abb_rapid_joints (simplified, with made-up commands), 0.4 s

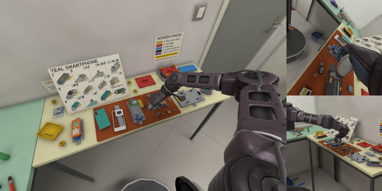R joints 80 60 -106 90 127 -51 -82, 449 -217 45, 0 3 -100, 1 100 3, 10, tips 15 23 90, 15 54 91, 5 37 62, -8 33 56, -18 33 50. Torso joints 613. Base. Head -20 49. Camera 124 -30 581, 62 -23 -75, -34 -94 0
MoveAbsJ [79.6,60.1,-105.8,89.6,127.2,-50.9,-81.6], v10, fine, tool0;
g_MoveTo 9.9;
Set_thumb [14.6,23.0,90.3];
Set_index [14.6,54.4,91.4];
Set_middle [5.4,36.6,62.3];
Set_ring [-7.9,33.4,55.6];
Set_little [-18.2,32.7,50.2];
Set_torso [613.0];
Set_base [0.0,0.0,0.0];
Set_head [-20.2,48.6];

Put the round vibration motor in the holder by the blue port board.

MoveAbsJ [78.9,63.5,-104.4,87.0,127.0,-55.9,-86.6], v150, fine, tool0;
g_MoveTo 5.3;
Set_thumb [14.4,25.7,89.5];
Set_index [14.8,52.5,91.5];
Set_middle [5.4,36.6,60.2];
Set_ring [-8.3,33.7,53.5];
Set_little [-17.9,32.7,48.4];
Set_base [0.0,-0.1,0.0];
